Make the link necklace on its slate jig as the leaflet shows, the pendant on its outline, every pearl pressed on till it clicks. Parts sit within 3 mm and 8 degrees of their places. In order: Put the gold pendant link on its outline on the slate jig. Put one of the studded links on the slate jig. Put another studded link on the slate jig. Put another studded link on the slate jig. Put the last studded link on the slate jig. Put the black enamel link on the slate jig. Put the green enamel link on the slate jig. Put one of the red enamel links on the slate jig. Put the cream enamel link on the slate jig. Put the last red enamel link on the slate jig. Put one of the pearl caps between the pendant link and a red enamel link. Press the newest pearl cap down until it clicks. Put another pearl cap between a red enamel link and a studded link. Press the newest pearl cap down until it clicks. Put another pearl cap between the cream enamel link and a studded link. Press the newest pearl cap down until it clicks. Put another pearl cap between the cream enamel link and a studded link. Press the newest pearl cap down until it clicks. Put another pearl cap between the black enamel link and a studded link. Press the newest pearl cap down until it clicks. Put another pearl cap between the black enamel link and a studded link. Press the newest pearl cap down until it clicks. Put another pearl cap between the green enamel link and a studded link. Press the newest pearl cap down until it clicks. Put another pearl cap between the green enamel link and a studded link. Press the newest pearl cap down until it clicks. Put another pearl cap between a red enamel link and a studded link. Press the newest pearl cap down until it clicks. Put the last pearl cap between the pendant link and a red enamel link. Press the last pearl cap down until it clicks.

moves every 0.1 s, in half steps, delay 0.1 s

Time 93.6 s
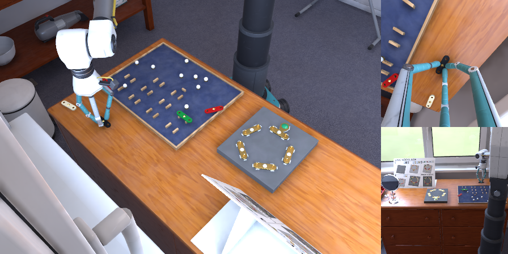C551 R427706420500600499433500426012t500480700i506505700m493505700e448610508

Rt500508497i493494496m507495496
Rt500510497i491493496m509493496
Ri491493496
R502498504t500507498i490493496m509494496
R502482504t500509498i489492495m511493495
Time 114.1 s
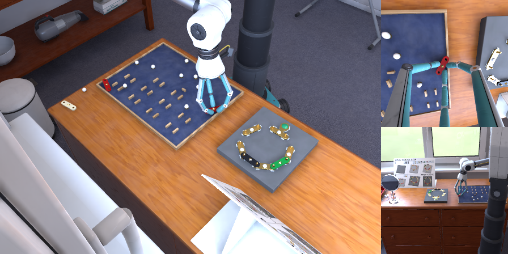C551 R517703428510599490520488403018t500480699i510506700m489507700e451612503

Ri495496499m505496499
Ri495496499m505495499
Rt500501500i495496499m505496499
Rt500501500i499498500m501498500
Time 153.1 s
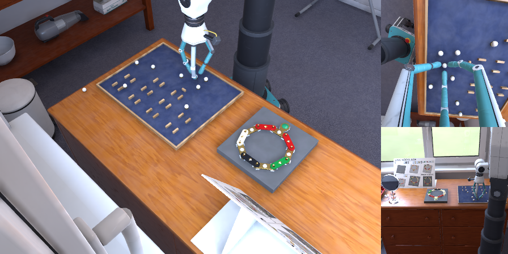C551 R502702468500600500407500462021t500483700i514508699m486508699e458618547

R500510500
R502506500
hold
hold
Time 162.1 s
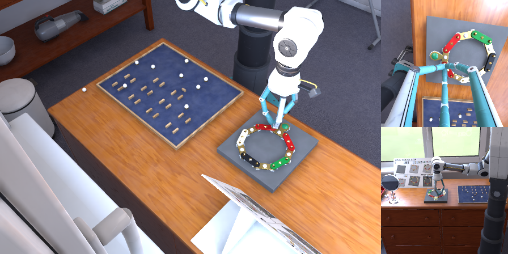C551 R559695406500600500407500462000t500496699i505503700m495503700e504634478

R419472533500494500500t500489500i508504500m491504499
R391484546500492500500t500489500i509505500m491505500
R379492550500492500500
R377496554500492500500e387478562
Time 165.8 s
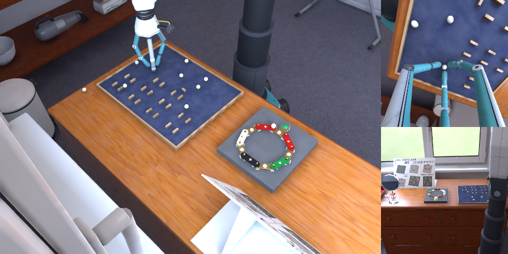C551 R464704482500600500424500435021t500483699i514508699m486508699e469613572

Rt500502500i498499500m502499500
Rt500504500i496498500m504498500
Rt500504500m504498500
Rt500504500i496498500m504498500
Rt500504500i496498500m504498500
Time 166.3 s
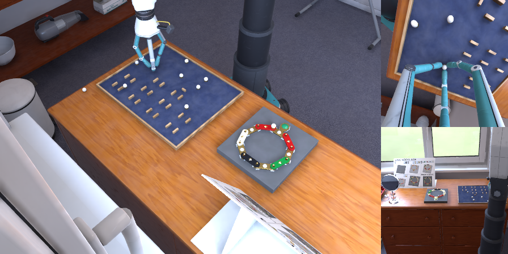C551 R464704482500600500424500435013t500487699i511506699m489507699e469613572

Rt500500501i499500500m500499500
Rt500504498i494497497m506496497
Rt500508496i489493495m511493495
R502494498t500512495i486491494m515492494
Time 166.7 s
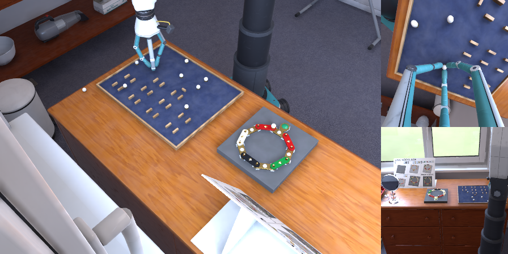C551 R464704482500600500424500435010t500488699i509506699m490505699e469613572

R502478498t500511496
R506458494t500510497
R520440472
R535434445
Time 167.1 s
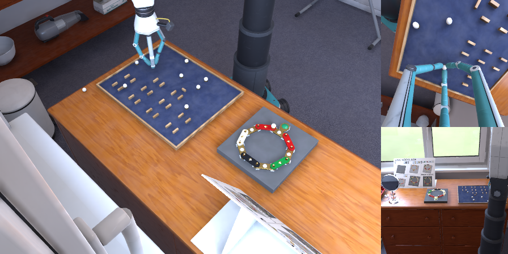C551 R464700481500600500424500435009t500489698i509505699m491505699e469613572

R551444415
R562460395
R572478385
R578488385e494554370
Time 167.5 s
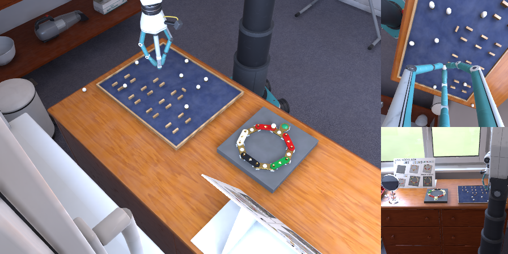C551 R473691467500600500424500435009t500489699i509505699m491505699e466617561

R582494387e502550370
R586496391e512546372
R590496394e524542374
R596496398
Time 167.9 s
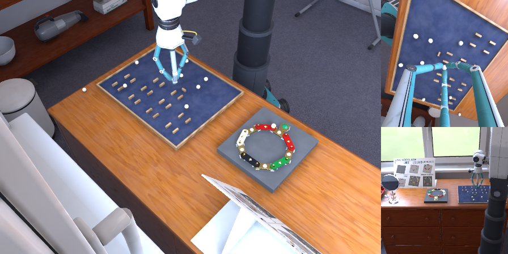C551 R486691448500600500424500435009t500489699i509505699m491505699e466627539

R600496404
R607496410
R611498416
R615498422
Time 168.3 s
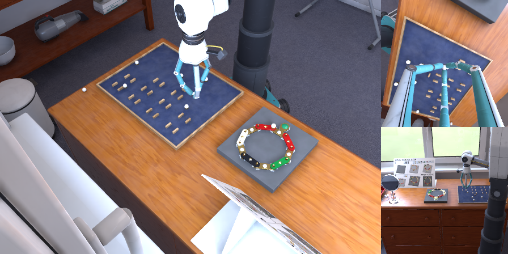C551 R503691431500600500424500435009t500489699i509505699m491505699e473633519

R619496428
R623496432
R625496438
R623496442
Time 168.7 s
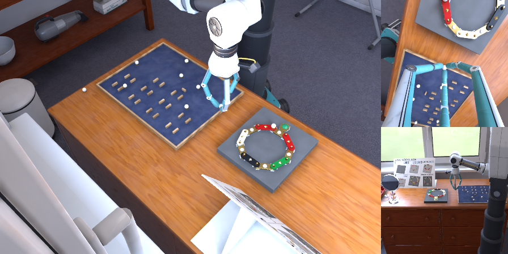C551 R524691418500600501424500435009t500489699i509505699m491505699e486637502

R615498450e575500431
R603502458
R576510471
R548518483
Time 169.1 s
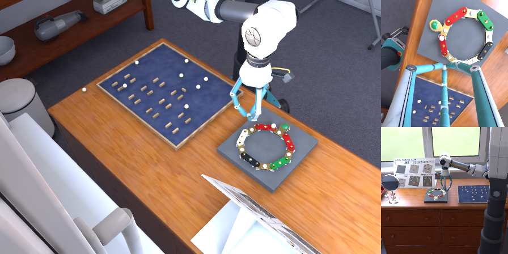C551 R543691409499600501424500435009t500489699i509505699m491505699e500638489

R524516494
Rm515493494
hold
hold
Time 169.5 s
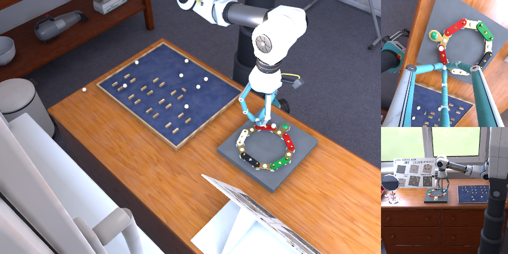C551 R547694408500600500424500435009t500489699i509505699m491505699e505638487

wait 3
R500496504
hold
hold
R500496504
hold
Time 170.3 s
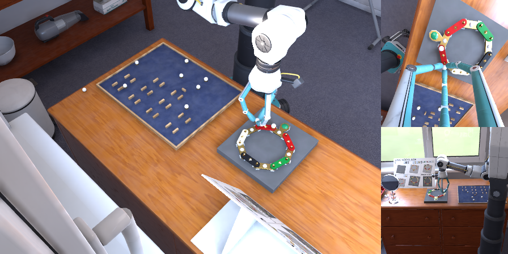C551 R547694408500600500424500435009t500489699i509505699m491506699e504638487

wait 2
R506504500
R512512498
R512514498
R508512500
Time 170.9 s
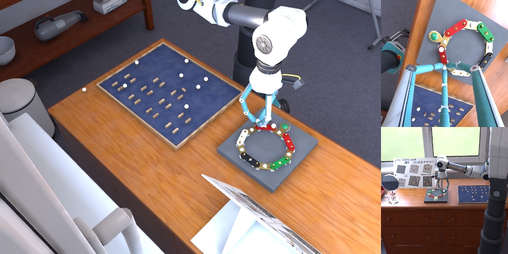C551 R548695408500600500424500435008t500489699i509505699m491506699e505638487

R502512502
R500512504t500507498i490493496m511494496
Rt500502500i497498499m504498499
Rt500499500i501500500m499500500
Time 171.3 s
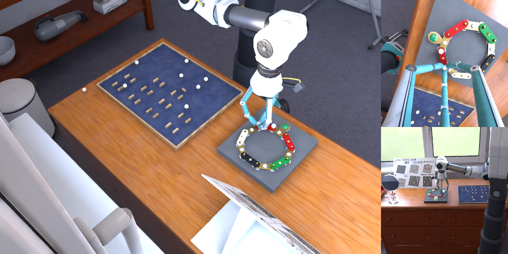C551 R548697407500600500424500435009t500489699i509505699m491506699e506638487

Ri501501500m499501500
Rt500499500i501501500m499501500
Rt500498500i502501500m498501500
Rt500497500m498501500
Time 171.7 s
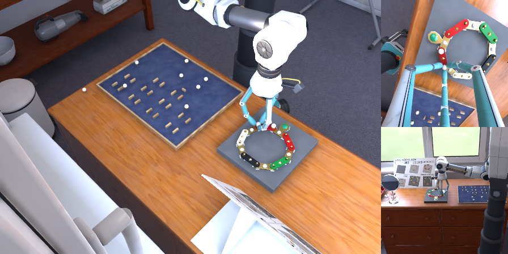C551 R548698407500600500424500435013t500487699i511507699m489507699e505638487

Ri502501500m498501500
Ri502501500m498501500
Rt500499500
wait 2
R502496502t500499500
R502488502t500500501
R500480504t500501500i499500500m501499500
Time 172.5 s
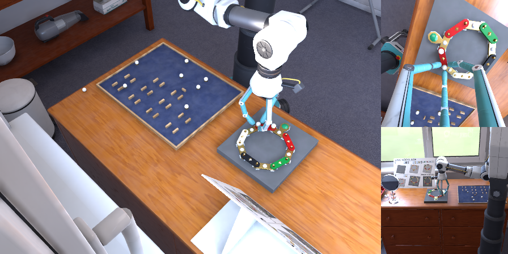C551 R548698407500600500424500435020t500484699i514508699m486508699e505638487

R500478504t500503499i495497498m505497498
R500482504t500501500i499500500m501500500
hold
Rm498501501
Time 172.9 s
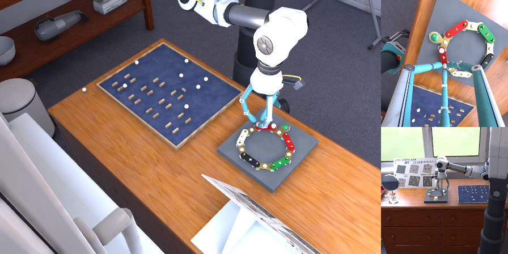C551 R548695408500600500424500435014t500485699i511507698m489506698e505638487

hold
Rt500505500i497497500m504497500
hold
Rt500505500i496497500m504498500
Rt500505500i496498500m504498500
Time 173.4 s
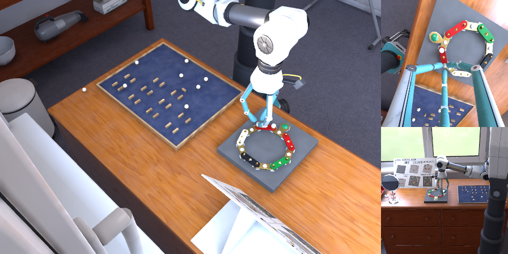C551 R548695408500600500424500435012t500488700i511506699m489506699e505638487

Rt500505500i496498500m504498500
Rt500505500i496498500m504498500
Rt500504500i496498500m504498500
Rt500502499i499499499m501499499
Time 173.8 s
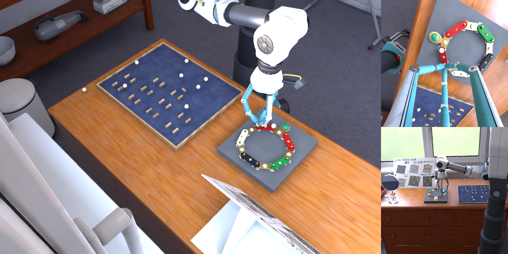C551 R548695408500600500424500435001t500494700i506504699m494504700e505638487

Rt500506497i494496497m507496497
R502500502
R502504502t500506499i494496498
R500510502t500505499
R500512502
R500516502t500508497i490494496m510493496
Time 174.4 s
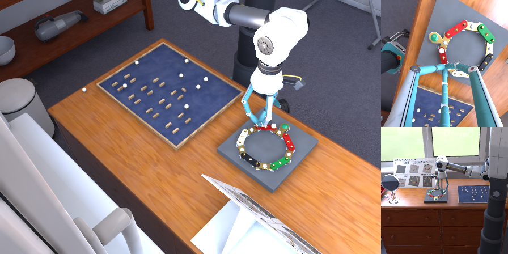C551 R548695408500600500424500435000t500496700i505503699m495504699e506638487

R500516502
hold
hold
R496496504m509494496
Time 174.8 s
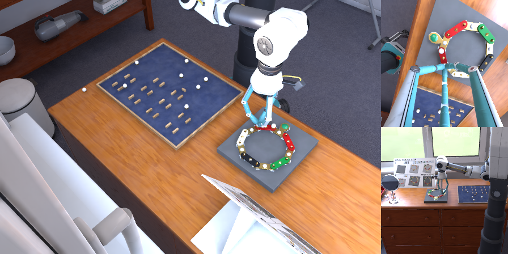C551 R548696407500600499424500435000t500495699i505503699m495504699e506638487

R488478508t500503498i495497498m505496498
R454470517t500494499i503502499m496501499
R416472527t500488500i509505500m491505500e434496529
R389482540m491505501e413492545
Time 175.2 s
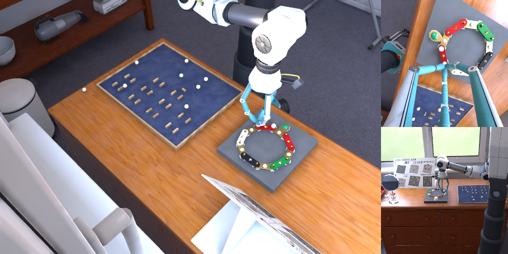C551 R546694408500600500424500435000t500494699i506503699m495503699e504638488

R379490548m494504501
R379494558
R387496572
R401496590
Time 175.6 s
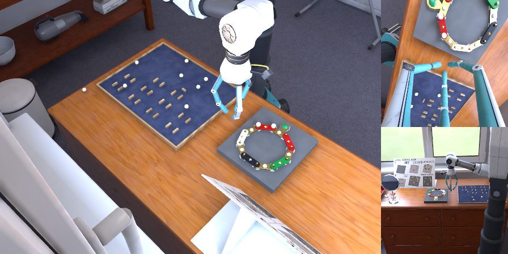C551 R529692414500600500424500435020t500484699i514508699m486508700e489637498

R420496607
R444498623
R466498631e456482625
R486500636e466478627
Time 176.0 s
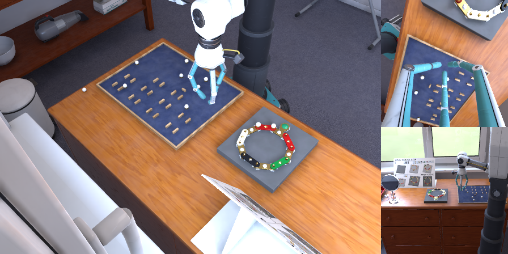C551 R511692432500600499424500435020t500483699i514508699m486509700e478635516

R500502634
R508512626
R512522608
R509534574
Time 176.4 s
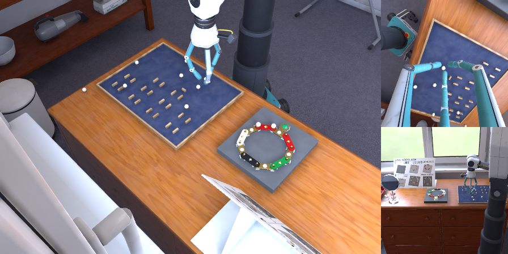C551 R510693455500600499424500435020t500483699i514508699m486509700e474632538

R507538540
R504528518
R502514506
hold
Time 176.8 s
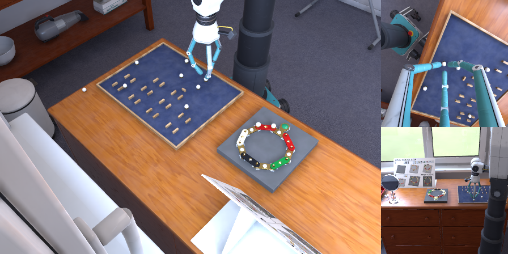C551 R511698464500600500424500435020t500483699i514508699m486509700e474630548

hold
hold
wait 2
R502498498
R504500498
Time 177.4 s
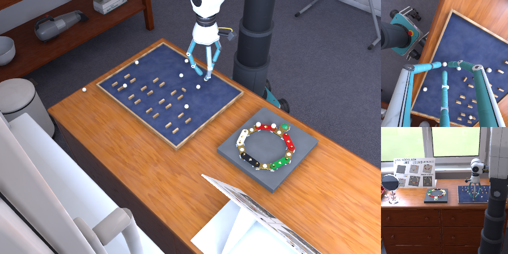C551 R511699464500600500424500435020t500483699i514508699m486509700e474630548

hold
hold
R502498500
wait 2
R502506502
R502514502
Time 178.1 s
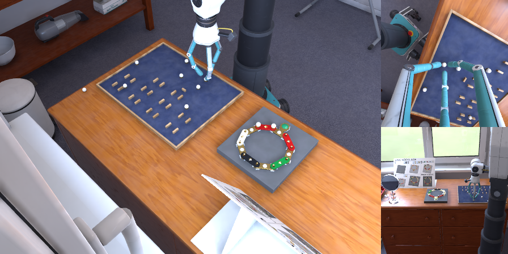C551 R511699464500600500424500435020t500483699i514508699m486509700e474630547

R502520504
R502518502
R502516502
R502510500
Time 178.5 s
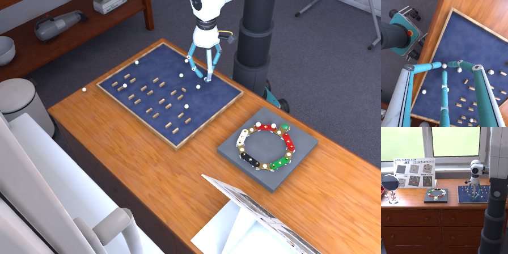C551 R511702464500600500424500435020t500483699i514508699m486509700e475630548

R502506500
hold
hold
Rt500502500i498499500m503498500
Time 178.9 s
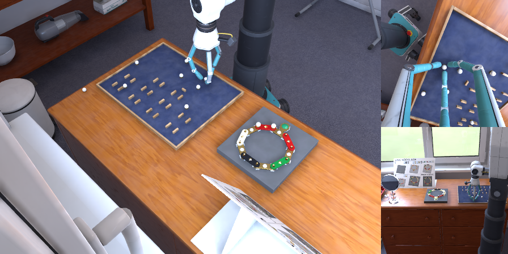C551 R511704464500600500424500435020t500483699i514508699m486509700e475630548

Rt500505500i496498500m504497500
Rm504497500
Rt500505500i496498500m505497500
Rt500505500i496498500m505497500
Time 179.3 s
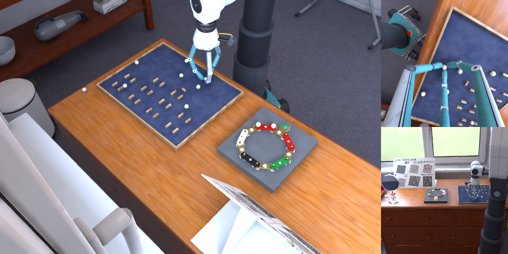C551 R511704464500600500424500435014t500487699i511507699m489506700e475630548

Rt500501500i499499500m502499499
Rt500505498i493496497m508496496
Rt500509496i488493495m513492494
R500496502t500512495i485491493m515491493
